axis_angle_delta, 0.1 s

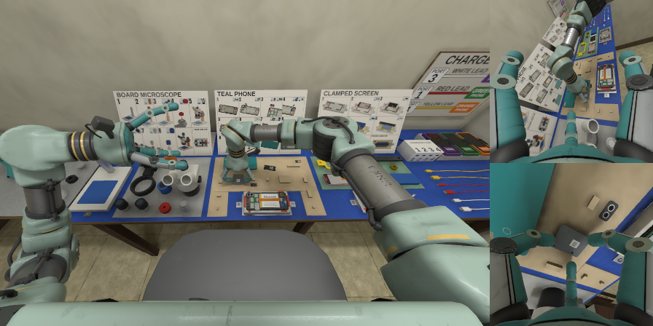R 521 30 27, 0 0 -100, -100 2 0, 54, tips 0 -35 136, 30 17 136, -30 17 136. L 405 169 331, 36 -90 -26, -93 -38 3, 142, tips 0 82 147, 71 -41 147, -71 -41 147. Base. Head 0 49. Camera 104 2 599, 66 0 -75, 0 -100 0

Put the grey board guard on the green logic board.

right position: 0.0 0.1 -1.1; rotation: -0.05 -0.40 -0.92 1.1; gripper: 5.4; thumb: 0.0 0.0 0.1; index: 0.0 0.0 0.0; middle: 0.0 0.0 0.0
left position: 0.0 0.0 0.0; rotation: 0.63 -0.77 0.12 0.1
base: 0.0 0.0 0.0
head: -0.1 -0.1
